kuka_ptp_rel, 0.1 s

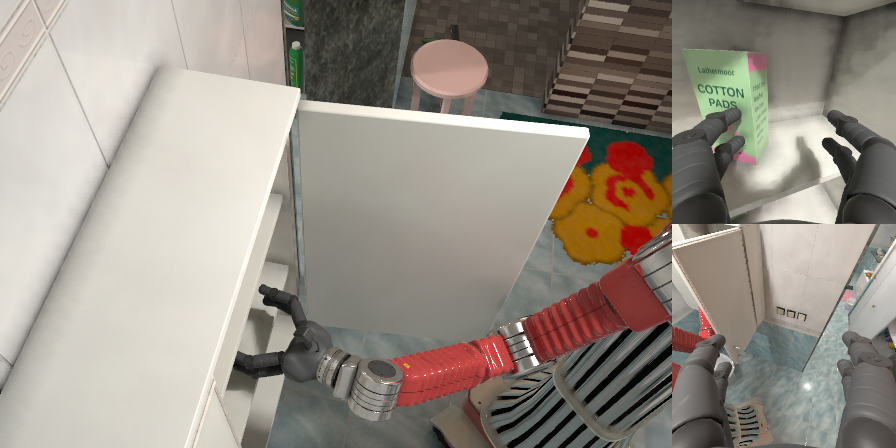R joints 80 44 -21 132 -80 85 -68, 347 -95 418, 42 77 -48, 90 -43 10, 126, tips 18 -74 147, 18 74 147, -18 74 147, -18 -74 147. L joints 14 12 76 106 -128 66 -141, 368 740 73, 89 43 -14, 44 -90 0, 96, tips 18 56 146, 18 -56 147, -18 -56 147, -18 56 147. Torso joints 747. Camera -82 886 1093, 44 -31 -84, -55 -84 2

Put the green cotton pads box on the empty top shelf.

R: PTP_REL {A1 0.07, A2 0.00, A3 0.02, A4 0.08, A5 0.03, A6 0.01, A7 0.11}
L: PTP_REL {A1 -0.85, A2 0.48, A3 0.72, A4 -0.10, A5 1.39, A6 0.66, A7 -0.23}
L: GRIP(96.6)
L: SET_index({index_x 0.0, index_y -1.4, index_z 0.3})
L: SET_middle({middle_x 0.0, middle_y -1.2, middle_z 0.3})
L: SET_ring({ring_x 0.0, ring_y 1.2, ring_z 0.3})
